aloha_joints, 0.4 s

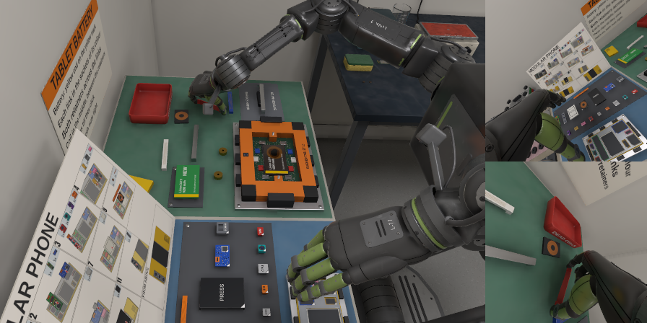R joints 104 35 -119 78 63 -80 71, 598 -337 14, -20 -33 -92, 87 -50 0, 55, tips 15 0 124, 15 93 125, 7 45 63, -10 43 56, -22 42 51. L joints 114 70 -72 118 88 -97 47, 409 296 247, 0 0 -100, -100 0 0, 96, tips 15 12 123, 21 -106 124, 4 -106 125, -13 -107 122, -28 -104 102. Torso joints 335. Base. Camera 577 536 710, -7 -68 -73, -100 3 7
[1.981, 1.222, -1.260, 2.060, 1.542, -1.685, 0.825, 1.00, 0.015, 0.012, 0.123, 0.021, -0.106, 0.124, 0.004, -0.106, 0.125, -0.013, -0.107, 0.122, -0.028, -0.104, 0.102, 1.807, 0.618, -2.078, 1.368, 1.095, -1.397, 1.235, 0.57, 0.015, 0.000, 0.124, 0.015, 0.093, 0.125, 0.007, 0.045, 0.063, -0.010, 0.043, 0.056, -0.022, 0.042, 0.051, 0.335, 0.000, 0.000, 0.000]

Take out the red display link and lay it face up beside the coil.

[1.981, 1.224, -1.259, 2.064, 1.543, -1.685, 0.827, 1.00, 0.015, 0.012, 0.123, 0.021, -0.106, 0.124, 0.004, -0.106, 0.125, -0.013, -0.107, 0.122, -0.028, -0.104, 0.102, 1.717, 0.340, -2.189, 1.094, 1.071, -1.608, 1.041, 0.41, 0.015, 0.015, 0.125, 0.016, 0.078, 0.126, 0.007, 0.045, 0.063, -0.010, 0.044, 0.055, -0.022, 0.042, 0.051, 0.336, 0.000, 0.000, 0.000]
